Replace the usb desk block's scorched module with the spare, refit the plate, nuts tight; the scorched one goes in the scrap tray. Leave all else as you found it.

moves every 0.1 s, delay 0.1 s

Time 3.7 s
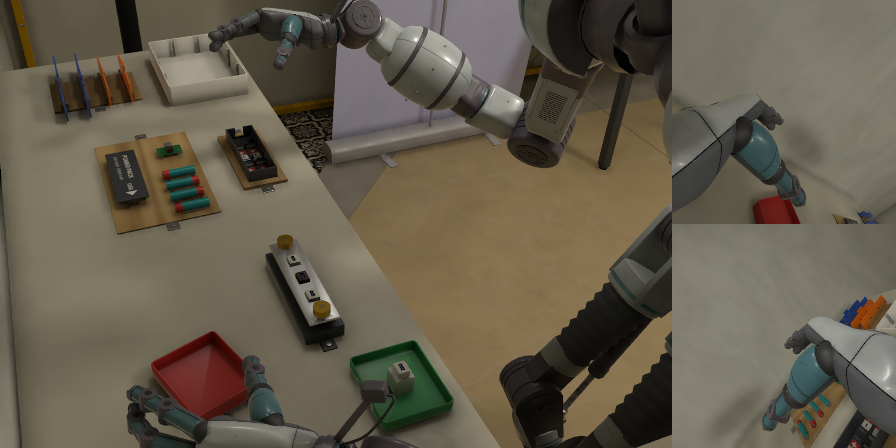C537 R462647583451513414413488547119t521486652i530630654m506630655e611699596 L464670399445513583583516553119t521513652i530370654m506370654e626681342

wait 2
Li501500500m501500500
Li503500500m502500500
Lm503500500
Li502499500
hold
Li501500500
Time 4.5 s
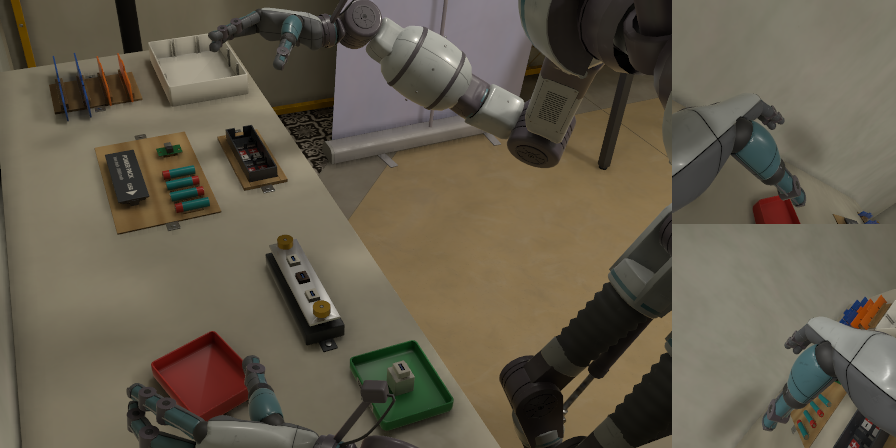C537 R462647583451513414413487547119t521486652i530630654m506630655e611699596 L464670399445513583583516553119t521514652i534370654m509370654e626681342

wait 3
Ri501500500m501500500
Ri503500500m502500500
Rm503500500
Ri502501500
hold
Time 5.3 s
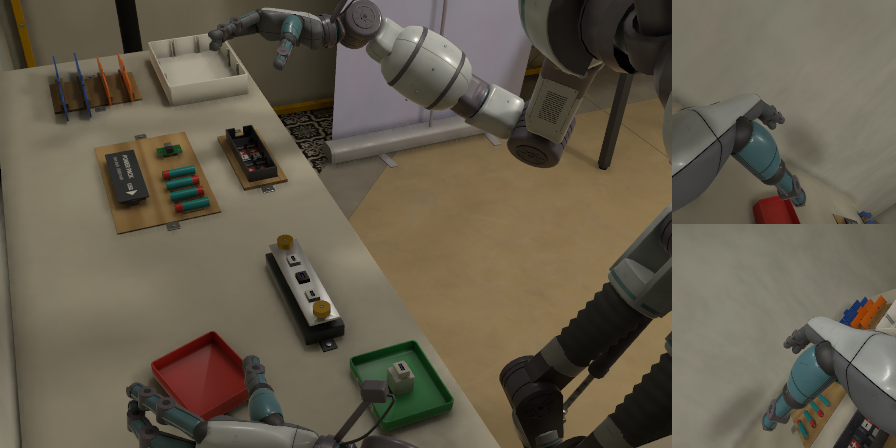C537 R462647583451513414413487547119t521486652i533630653m509630655e611699596 L464670399445513583583516553119t521514652i534370654m509370654e626681342

Ri501500500
hold
Ri500498501 Li500502501
R500501498501500501500t500503501i500494501m500496500 L502499502499501500500t500497501i500507501m500504500
R501502496502500502500t500507501i500490501m500493500 L505499505497502501500t500493501i500510501m500507500
R503504491504499504500t500510501i500490500m500490500 L511497510494504503500t500490501i500510500m500510500
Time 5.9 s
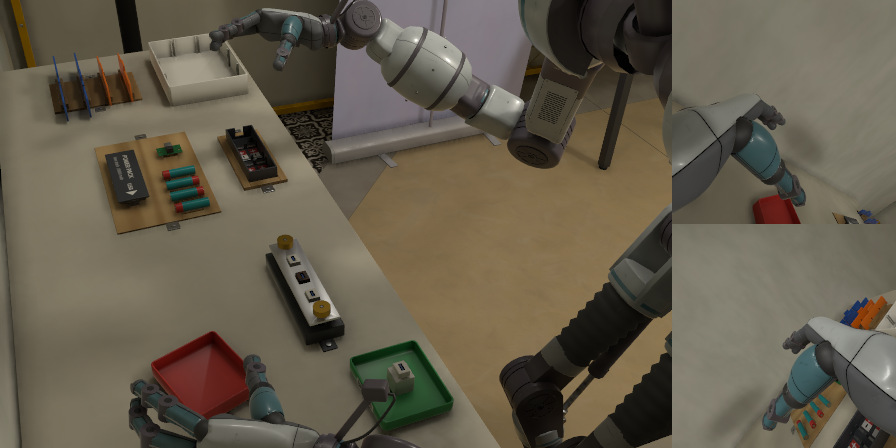C537 R462647582451514414413486547114t521490653i533622656m509626654e611699595 L465670400446514583584517552114t522510653i534378655m509374654e626679341

R505506486507498507500t500510500m500490500 L517496516490507504500t500490500i500509500m500510500
R506508480511496510500t500510500i500494499m500490500 L524493523485510505500t500490500i500510500m500511500
R508511474516495511500t500510500i500492500m500490500 L530491529480513505500t500490500i500510500m500511500
R509511471518494512500t500510500i500490500m500489500 L532491532477514506500t500490500i500510500m500511500
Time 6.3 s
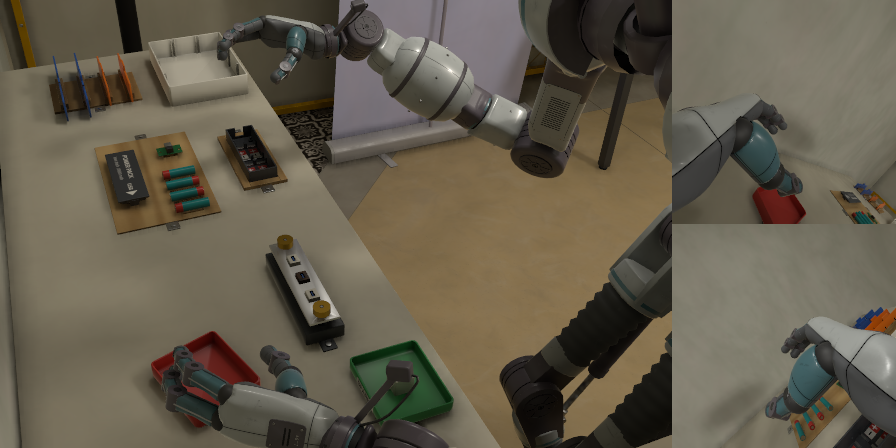C537 R465651574453522415414466539088t522503653i533612655m509613654e612702590 L475668410456529585588533534087t522497653i534391655m509388654e624657325

R509510469520493512500t500511500i500490500m500489500 L531491533477514506500t500489500i500510500m500510500
R508509469521492512500t500511500i500490500m500489500 L530492534477514506500t500489500i500511500m500510500
R508509470521490511500t500511500i500490500m500489500 L527492533477514506500t500489500i500505500m500510500
R508509470521489510500t500508500i500495500m500495500 L524494533478514505500t500492500i500504500m500505500
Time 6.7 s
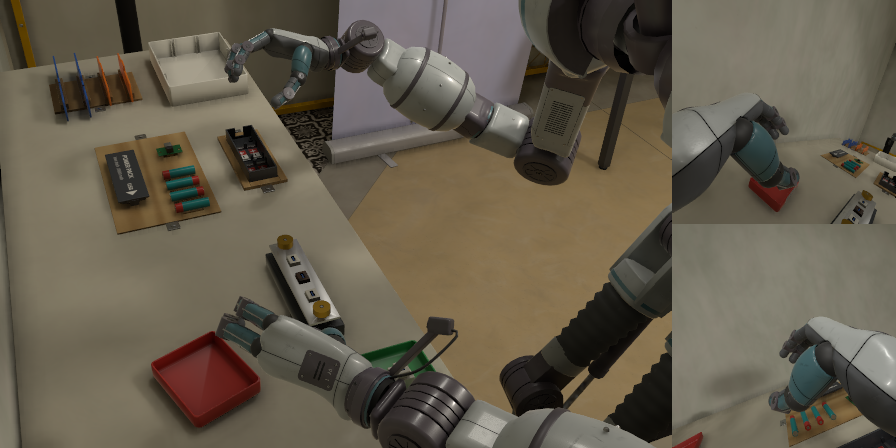C537 R469656560457539419420443515061t521517653i533598655m509599655e612703587 L488665423468553578587548503060t522483653i534403655m509401655e620638316

R507508469523487510500t500502500i500496500m500496500 L522495533478514505500t500498500i500503500m500504500
R507508467524486510500t500502500e487492516 L520496533477513505500t500498500
R507508467523485509500t500505499i500495499m500496499e484490519 L518497532478513504500t500494499i500504499m500504499
R507509468523484507500t500499500i500499500m500499500e482486525 L515500531479512503500t500501500i500500499m500501500
